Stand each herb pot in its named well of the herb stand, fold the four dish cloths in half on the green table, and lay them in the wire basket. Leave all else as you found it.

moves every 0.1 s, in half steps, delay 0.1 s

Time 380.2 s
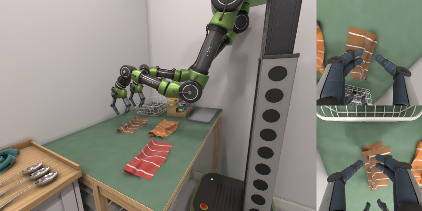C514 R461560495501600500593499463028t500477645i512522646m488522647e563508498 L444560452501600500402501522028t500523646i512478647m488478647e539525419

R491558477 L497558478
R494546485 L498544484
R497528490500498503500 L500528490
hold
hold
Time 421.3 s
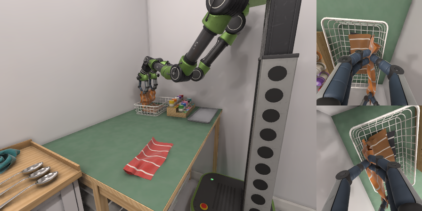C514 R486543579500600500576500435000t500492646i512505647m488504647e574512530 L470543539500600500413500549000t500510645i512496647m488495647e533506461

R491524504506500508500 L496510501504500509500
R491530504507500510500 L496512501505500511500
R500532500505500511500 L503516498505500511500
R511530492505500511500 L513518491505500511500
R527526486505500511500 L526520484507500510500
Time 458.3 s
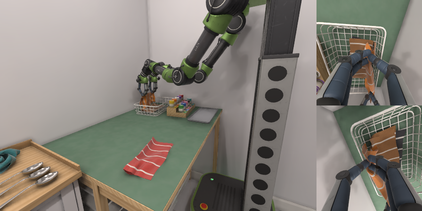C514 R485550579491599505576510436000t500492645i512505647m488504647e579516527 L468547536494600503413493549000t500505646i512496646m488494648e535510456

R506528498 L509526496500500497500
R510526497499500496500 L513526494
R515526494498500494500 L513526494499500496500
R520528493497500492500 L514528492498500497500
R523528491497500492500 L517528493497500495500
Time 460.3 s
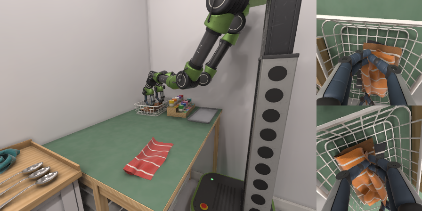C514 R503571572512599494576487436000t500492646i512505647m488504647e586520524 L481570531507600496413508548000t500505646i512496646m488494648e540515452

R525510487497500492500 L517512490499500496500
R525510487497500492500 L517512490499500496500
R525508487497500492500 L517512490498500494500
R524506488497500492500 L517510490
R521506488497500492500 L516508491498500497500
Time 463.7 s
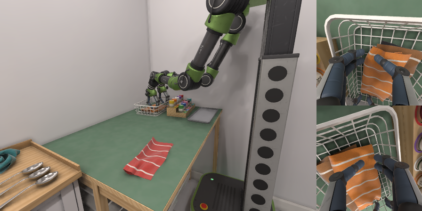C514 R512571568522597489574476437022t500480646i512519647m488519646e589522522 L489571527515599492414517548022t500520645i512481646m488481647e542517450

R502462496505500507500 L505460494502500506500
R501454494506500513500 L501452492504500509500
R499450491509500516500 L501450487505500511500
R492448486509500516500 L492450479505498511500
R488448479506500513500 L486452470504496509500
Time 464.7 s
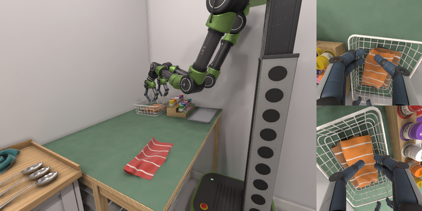C514 R508553562508600496576492436022t500480646i512519647m488519646e592524519 L485555519506600497411507545022t500520645i512481646m488481647e545520444

R488474479503500505500 L485480472
L491488484501498502500
R498492494501500502500 L497494492
hold
hold
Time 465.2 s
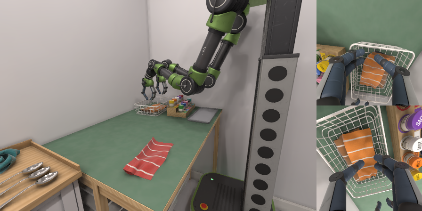C514 R506549558505600498577495436022t500480646i512519647m488519646e591524517 L481551513505600498410505543022t500520645i512481646m488481647e544521441

hold
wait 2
R502496489t500494500i500506500m500506500 L502496489500498500500t500506500i500494500m500494500
R504494478500498500500 L502492479
R506490459500496500500 L503486456501498502500
R507484441501494502500 L503482439501498502500
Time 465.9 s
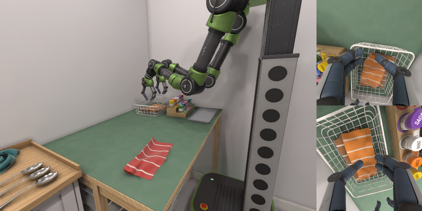C514 R506548557505600498577495436029t500476646i512522647m488522646e591524517 L482551512505600498409505542029t500524645i512478646m488478647e545522440

R508480428501492502500 L505478423501496502500
R509480420501492502500 L506478418500496503500
R511482419500492503500 L512478416500496503500
R514486416500492503500 L514482419500496503500
R516490415500490503500 L521484422501496502500
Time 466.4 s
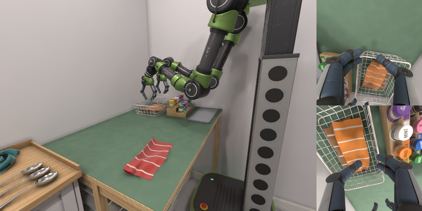C514 R507545543503600499580497440033t500474646i512525647m488524646e594526512 L482547497503600499408503540033t500526645i512475646m488476647e549526431

R518492414501488502500 L525488424501496502500
R520496415501488502500 L530490425500496503500
R520498415501488502500 L531494426500496503500
R520500417500490503500 L531494429
R519498423500490503500 L529494433501498502500
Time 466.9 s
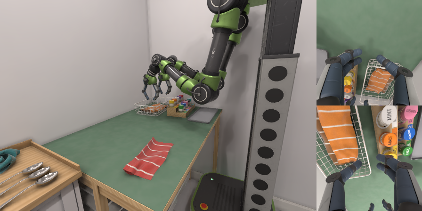C514 R511543526502600500584498446033t500474646i512525647m488524646e600528507 L487544481501600500407501537033t500526645i512475646m488476647e557529421

R517500437500492503500 L524494447501498502500
R512498455501494502500 L518496463
L509498479
hold
hold
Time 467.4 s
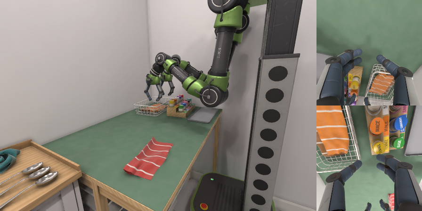C514 R513543513500600501587500451033t500474646i512525647m488525646e605529504 L492543471500600500407500536033t500526645i512475646m488476647e563531414

hold
L503498500
hold
hold
L504498502
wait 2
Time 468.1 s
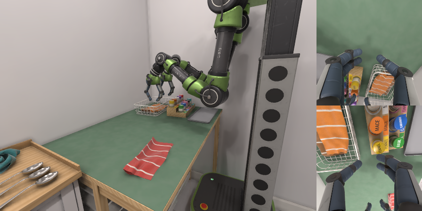C514 R513543513500600500587500451033t500474646i512525647m488524646e605529504 L492543471500600500407500536033t500526645i512475646m488476647e563531413

hold
hold
B499502500
B497508501
B495518501
B492528502
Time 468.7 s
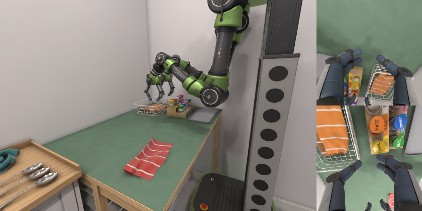C514 R513543513500600500587500451033t500474646i512525647m488524646e604529502 L492543470500600500407500536033t500526645i512475646m488476647e563531412

B488537502
B485545503
B484552504
B482558505
B480562505
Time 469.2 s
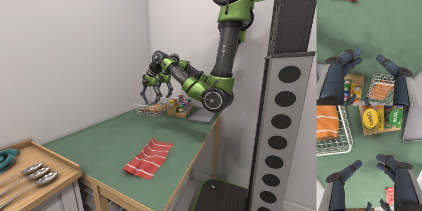C514 R508543491500600500588500452033t500474646i512525647m488525646e599529482 L487543448500600500406500535033t500526645i512475646m488476647e559531391

R501500497 B479566504
B479568505
B478569505
B478568505
B479566505
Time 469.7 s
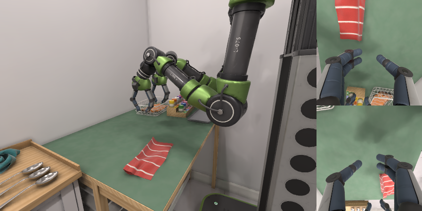C514 R500543454500600500589500454033t500474646i512525647m488525646e591529447 L479543411500600500406500534033t500526645i512475646m488476647e552531356

B480563505
B482558504
B484552503
B486545503
B488537503
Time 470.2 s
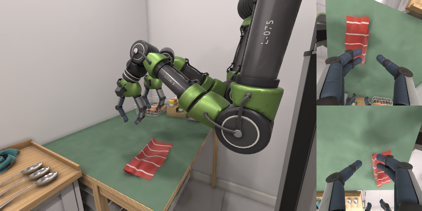C514 R492543419500600501589500455033t500474646i512525647m488525646e584529414 L473543376500600501405500532033t500526645i512475646m488476647e546531322

B491529502
B494519502
B497510501
hold
hold
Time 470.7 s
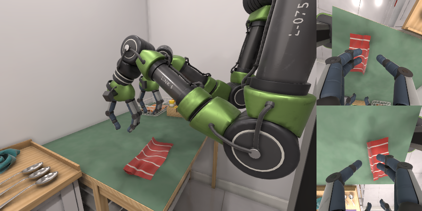C514 R489543404500600501590500456033t500474646i512525647m488525646e581529400 L470543361500600501405500531033t500526645i512475646m488476647e544531308

hold
hold
hold
R501506497t500505500i500495500m500495500 L502508496t500496500i500504500m500505500
R502518499500502500500 L502518499500502500500
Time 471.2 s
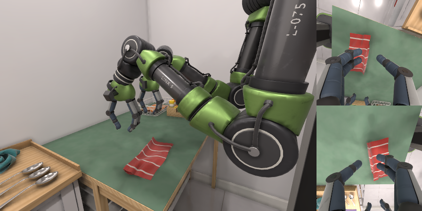C514 R489543405500600500590500456033t500474646i512525647m488525646e581529400 L470543362500600500405500531033t500526645i512475646m488476647e544531308

R501540502t500502500i500499500m500499500 L503538498t500496500i500504500m500505500
R503558501500504500500t500505499i500496499m500497500 L503556498500504500500t500499500i500501500m500501500
R503572501500504500500t500501500i500499500m500501500 L506572494500504500500t500495499i500504499m500504499
R502578499500506500500t500504499i500496499m500497499 L506578494501506502500t500498500i500502500m500501500
R500580500501506502500t500499500i500499500m500499500 L506580494501506502500t500496499i500503499m500504499
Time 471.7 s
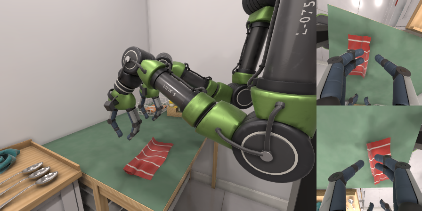C514 R489552405501600500589500454023t500480645i512520646m488520646e584529400 L470552361501600500406501533024t500521645i512480646m488481646e548531305

R500580500501506502500 L504580495501506502500t500500501i500501501m500500501
R502572499i500501500 L504574495500506500500t500497499i500502499m500503499
R502562499498504501500 L505564497t500501501i500500501m500499501
R502550499 L505552497m500499500
R503542501 L503540498
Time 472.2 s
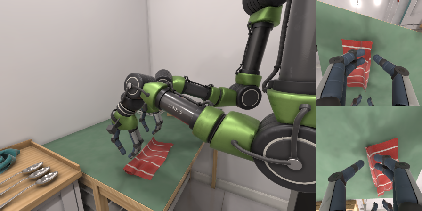C514 R489569405500600500587500450023t500479645i512519646m488520646e589530400 L471569360501600500407500537019t500518645i512482646m488483646e553531300

R504534500 L503534498
R504530500 L502530499
R503526498 L502526499
R502522499 L502520499
R500518500 L502518499
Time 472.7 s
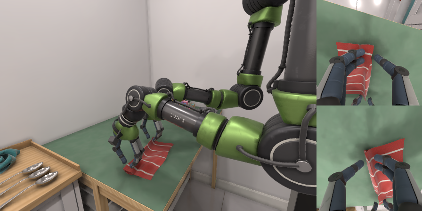C514 R489576405500600500587500450023t500479645i512519646m488519646e590530401 L471577360500600500407500537021t500519646i512482647m488482646e554531300

R500518500 L502516499
R500516500 L502516499
R502514499 L503514501
L503508501
L503504501
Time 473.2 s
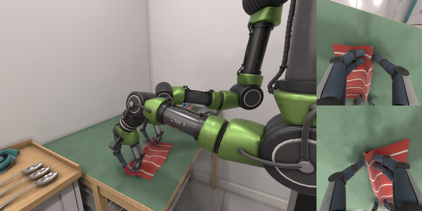C514 R489580405500600500587500450023t500479645i512519646m488519646e590530401 L471580360500600500407500537021t500519646i512482647m488482646e555531300

hold
R503500501
hold
hold
hold
Li500499500
R501500502
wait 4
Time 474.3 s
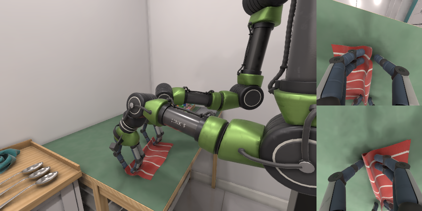C514 R489581405500600500587500450023t500479645i512520646m488519646e591530401 L471580360500600500407500537021t500519646i512482647m488482646e555531299

Rt500503500i500496500m500496500 Lt500495500i500504500m500504500
Rt500504500 Li500505500
Ri500496500m500495500 Lt500495500i500505500m500505500
Rt500504500i500495500m500495500 Lt500494500i500505500m500505500
Rt500504500m500495500 Lt500495500i500505500m500505500
Rt500504500i500495500m500495500 Lt500494500i500505500m500505500
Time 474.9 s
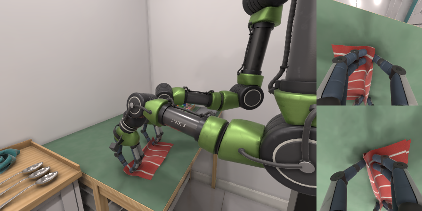C514 R489581405500600500587500450013t500484645i512515646m488514647e591530401 L471580360500600500407500537009t500513646i512487647m488487647e555531299

Rt500504500i500495500m500495500 Lt500494500i500506500m500505500
Rt500504500i500495500m500495500 Lt500494500i500506500m500505500
Rt500504500i500495500m500495500 Lt500494500i500506500m500505500
Rt500504500i500495500m500495500 Lt500495499i500507499m500506499
Rt500505500i500495500m500494500 Lt500498499i500509499m500507499
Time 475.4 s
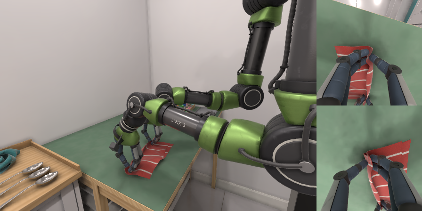C514 R489581405500600500587500450003t500488646i512509647m488509647e591530401 L471580360500600500407500537000t500508647i512491648m488491648e555531299

Rt500506500i500494500m500493500 Li500504498m500506499
Rt500501499i500494499m500492499 Lt500489496i500509496m500508497
Rt500504498i500495499m500495498 Lt500482491i500513493m500512494
Rt500512495i500493496m500490495 Lt500477488i500517492m500516492
Rt500519492i500489494m500487493 Lm500516492
